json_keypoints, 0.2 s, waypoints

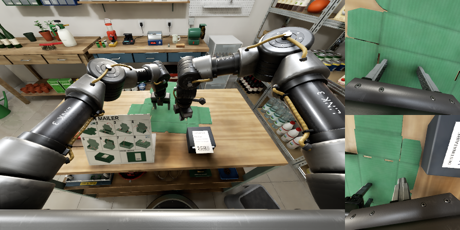R 524 -49 942, 12 2 -99, -94 -31 -12, 0. L 672 69 876, 14 -1 -99, -7 -100 0, 79. Base. Head 0 49. Camera 125 0 1419, 66 0 -75, 0 -100 0
{"right": {"points": [510.0, -51.3, 1061.1, 533.6, -46.2, 943.2, 514.7, -52.4, 940.8]}, "left": {"points": [654.7, 70.0, 994.7, 668.6, 19.4, 876.0, 675.4, 118.3, 876.0]}, "base": [0.0, 0.0, 0.000], "head": [0.000, 0.848]}

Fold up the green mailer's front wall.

{"right": {"points": [481.2, -12.0, 1052.6, 492.3, -5.6, 932.9, 472.3, -6.0, 932.7]}, "left": {"points": [655.6, 69.9, 982.6, 668.8, 19.2, 863.8, 675.6, 118.2, 863.7]}, "head": [-0.001, 0.847]}
